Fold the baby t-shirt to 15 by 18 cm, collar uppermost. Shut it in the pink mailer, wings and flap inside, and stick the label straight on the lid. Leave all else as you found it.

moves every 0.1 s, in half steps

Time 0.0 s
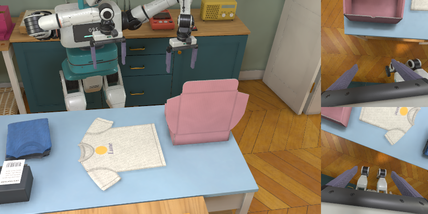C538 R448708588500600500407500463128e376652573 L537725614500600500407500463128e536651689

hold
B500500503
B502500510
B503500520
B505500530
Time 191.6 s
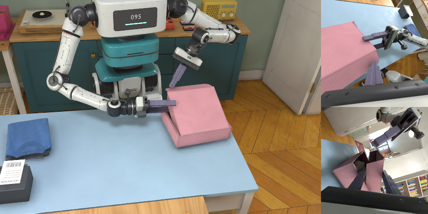C538 R527727539598504517512412454057e393714559 L523718563456584468411456509000e599683639

hold
hold
R500500500503500500506 L500506500
L503506497499500502500
R500498500 L505508494
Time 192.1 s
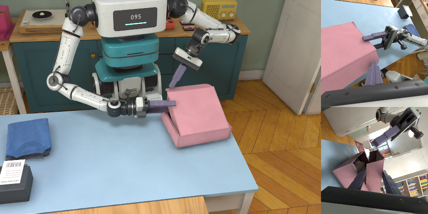C538 R527727539598504517512412454057e393714559 L523718562455583468411455509000e599683639

L505510494
L505510491500500497500
L506510490497500497500
L506512490494502495500
L506512490492502493500
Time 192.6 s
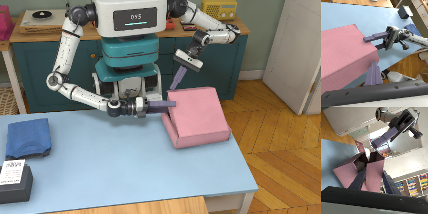C538 R527728538599504517512412454056e393714559 L524720561456583466410458512000e599684640

R500496506501500498506 L506510487492500493500
L508510485492500493500
L508510485492502493500
L506510484492502493500
L506510484492500493500
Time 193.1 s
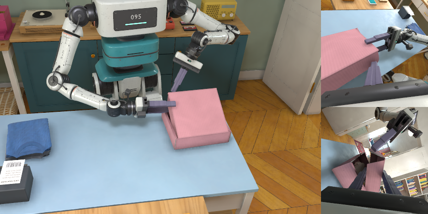C538 R527727538599504516511412453055e393714559 L525721558460583461408464516000e599684640

R502498507500496500506 L505510486491500495500
hold
hold
hold
hold
L502508491498500499500
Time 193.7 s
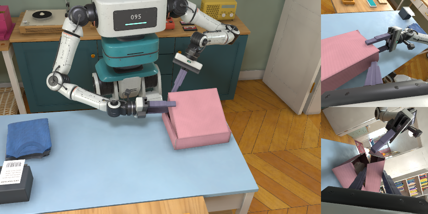C538 R527727538599504516512412454055e393714559 L526722557462582458408466517000e599685640

L502514489497500497500
L503516487
L503514487498498499500
L503514484496498499500
L503514484
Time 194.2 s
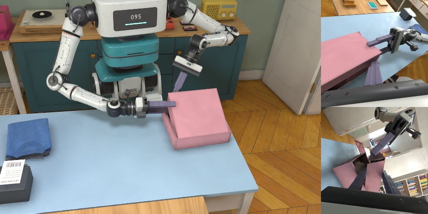C538 R527728538599504516512412454055e393714559 L526725554463581455407467518000e598686640

L505512486498500499500
L503508484497498497500
R501498508 L505508483
L505508483496498499500
hold
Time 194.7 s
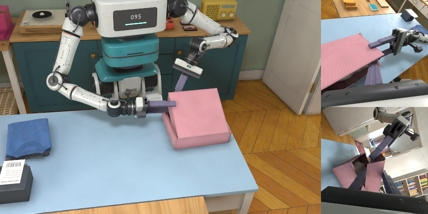C538 R527727538599504516511412453055e393714559 L527726551464581453407469518000e597688640

hold
hold
hold
L499502507503500500500
L497500519504502501500
L494496524506502502500
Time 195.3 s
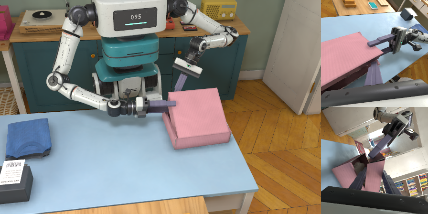C538 R527727539599504517511412453055e393714559 L526726553463581455407468518000e598687640

L494494524506500502500
L494490524504500501500
R500502503500500500500 L494488522504500501500
L497492513
hold
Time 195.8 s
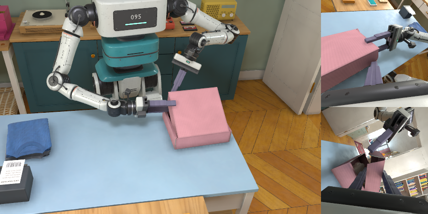C538 R527727539599504517511413453055e393714559 L525724559462583458407466517000e599685642

L500500500
hold
hold
L499496504
R500502500499500502510 L498492509
R499500502499500502507 L498492511
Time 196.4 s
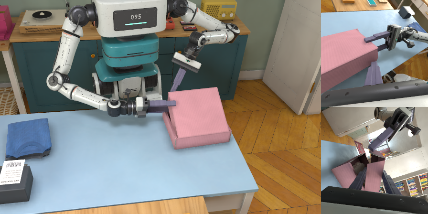C538 R527727539599504517511413453055e393714559 L525723560462582458407466517000e599684643

L498492509
R500502500
R500504500 L499498502
R500504500500498500500
R499504502499496504500
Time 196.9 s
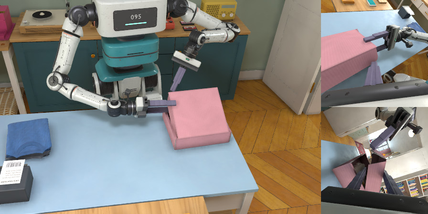C538 R527728539598504518512412453062e393714559 L525722561462582458407466517000e599683644

R497502500498494511500
R494502500497490521500
R492500501496484529500
R490498499495482530500
R490498496495482530500
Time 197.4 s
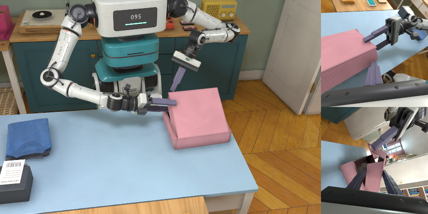C538 R525728539592527529537416460062e392702545 L524722561462582458407466517000e599683644

R491498495495482533500
R491498495495482533500
R491496495495482533500
R491494498495482533500
R493494496493482532500
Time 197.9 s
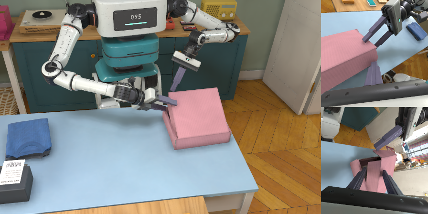C538 R523727538573554541567431472062e400685532 L524722561462582458407466517000e599683643

R494494498495482530500
R495494496496482531500
R494494495495482533500
R495494496495484530500
R497496497497490519500
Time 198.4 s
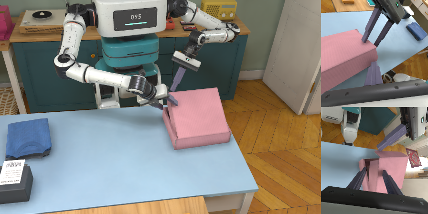C538 R521725537548573548587452487062e416672526 L524722561462582458407466517000e599683643

hold
hold
hold
R499502502498500499500 L501506496
R500506503496500499500 L502514494501498498500
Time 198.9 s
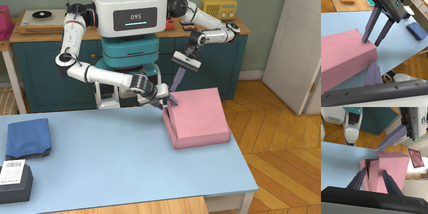C538 R521725537547574548587453488062e417671525 L525723561462583458407466517000e599683643

R499510504493500499500 L502518491
R499512504493500499500 L502520491500496500500
R499514507493500499500 L502522491
R499514507493500499500 L502522491500498500500
R499514507491498498500 L502520491498496499500
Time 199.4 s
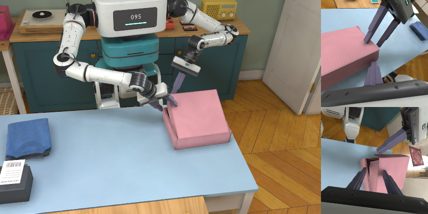C538 R521728538549577542586450490062e415671525 L525729559464583458407466514000e598686643

R498516506491498498500 L502520491498496499500
R498516506491500498500 L502518491
R498516506493500499500 L502518489500498497500
R498516506492498501500 L501516490500496497500
R498518506492498501500 L501514493
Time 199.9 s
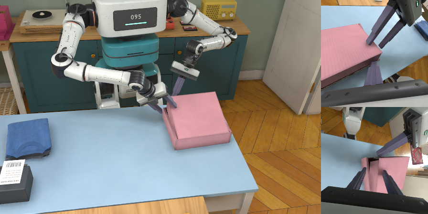C538 R521731539551579535585448495062e413671526 L525734557466584457406468511000e596689642

R499518507491498498500 L501514493497496500500
R499518507493498499500 L501512493
R498512506496498502500 L501506496498498499500
R499508504499498502500
hold
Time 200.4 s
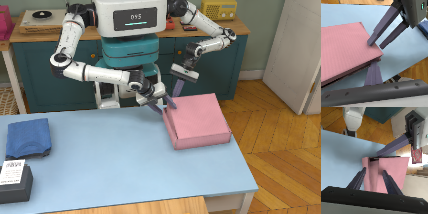C538 R521734539552579531584446497062e411671526 L525737557467584457406468510000e596691643

L501496496
hold
R499508504499498502500 L501498496
R499510504 L501500493
R499512504496500502500 L501502493
R499514504493500502500 L502502494
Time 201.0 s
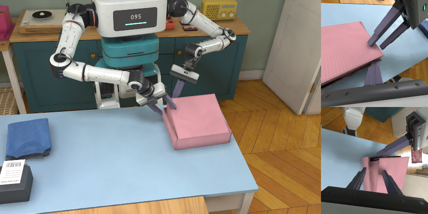C538 R521734539553580529584445498062e411672526 L525738556467584457406468510000e595691643

R498516506493498502500 L501502496
R498516506494498500500e501496498 L500500497
R496518505494498500500 L500500497
R497516503494498500500 L500500497
hold
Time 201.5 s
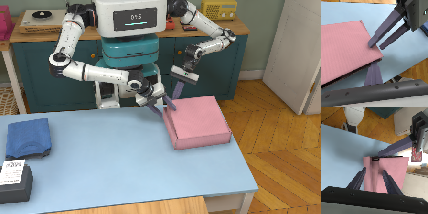C538 R521737540554580525583444502063e410671526 L525739556467584457406468509000e595692643

R497510503
hold
hold
L499494502
R497508503 L498492506
R497510503497500503500 L498490511
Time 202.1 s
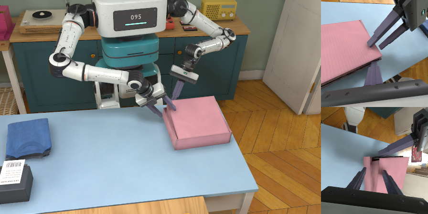C538 R521737540554581524583444502062e410671526 L525739558467584457406468510000e595692644

R497512503 L498488514
R499512502494498500500 L501486517
R500512500493498499500 L503484518
R500514500492500501500 L505480515
R500514500492500501500 L509478514
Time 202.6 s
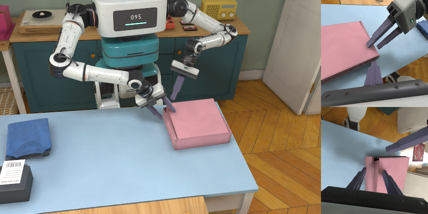C538 R520741540554582519583444506062e410672526 L526734562467583456406468510000e597687647

R500514500491500498500 L513476509
R500514500491500498500 L517476505
R500514500493500499500 L520476502
R500510500494500500500 L520476502
R500510500494500500500 L518478500
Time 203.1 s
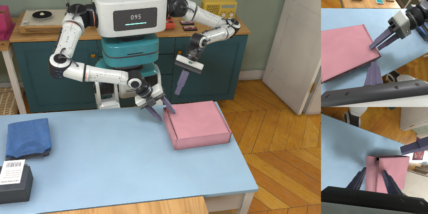C538 R520743540556582513582443510062e409672526 L531727563467584456406468510000e600680650

R500512500494500500500 L517482499
R500510500496500499500 L515486498
R500508500 L511490499
L506494500
hold
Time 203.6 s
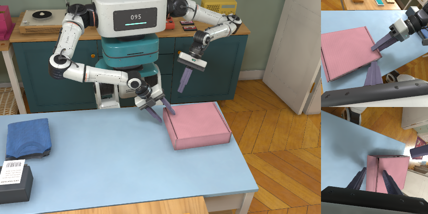C538 R520745540557582511581442511062e409673526 L534724563467583456406468510000e602676652

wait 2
R500504500
hold
R500506500
R500506500499500502500
R500506500
R500506500
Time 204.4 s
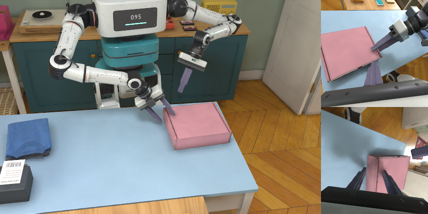C538 R520745540557582510581442512062e409673526 L534724563467584456406468510000e602676652

R500508500
hold
R500504500
hold
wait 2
R496490499
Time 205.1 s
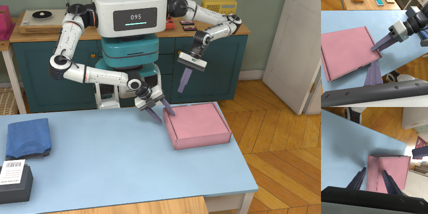C538 R520746540557582510581442512062e409674526 L534724563467584456406468510000e602676652

R489476498
R480458493
R467448489e461462495
R449442482501508496500
R433442476501518493496
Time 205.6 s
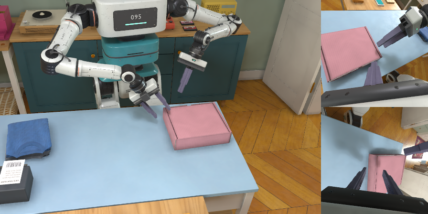C538 R513735538558581509581442510062e400667526 L534724563467583456406468510000e602676652

R423446469501520490500
R420452467501520490500
R416460466502522491500
R416466466502522491496e401476552
R414472464501522490500
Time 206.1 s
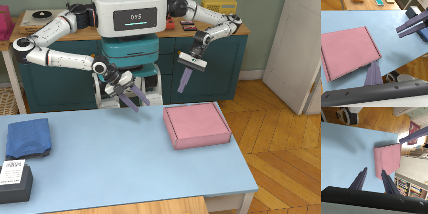C538 R490723529565576497575435493054e372661537 L534724563467583456406468510000e602675652

R413474463501522490500
R410478463501520490500
R410480463499520492497
R410482460499522492500
R410484460501522490500
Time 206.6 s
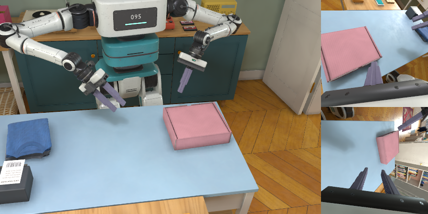C538 R465716519570569482566428478051e350656559 L534724563467583456406468510000e602675652

R410486460501522490500
R407488461501522490496
R407492461502520491500
R408494459501520490500
R408494459499522492500e480492562
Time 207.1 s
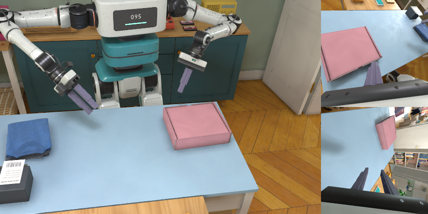C538 R440713508572562469553422466047e340651580 L534724563467583456406468510000e602675652

R405496459499522492496e485502556
R407498458501522490500
R407500458501522490500
R408502459501522490500
R408504459501522490496
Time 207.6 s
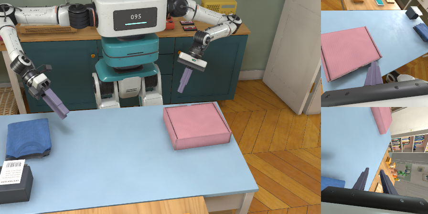C538 R414713497569556454537418456043e337651592 L534724563467583456406468510000e602675652

R408508456499522492500
R408510456499522492500e501518514
R408512456501522490500e501524508
R406514455501522490496
R409518455501522493500
